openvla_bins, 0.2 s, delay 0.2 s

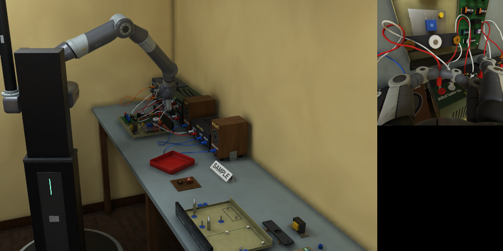R -135 -106 2831, -11 73 67, -26 -67 69, 0, tips 0 -13 158, 30 95 176, 0 8 160, -30 95 176. Base. Camera 1860, 0 -93 -36

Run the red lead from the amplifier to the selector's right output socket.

133 130 133 128 123 127 0 128 128 128 128 128 128 128 128 128 128 128 128 128 128 128
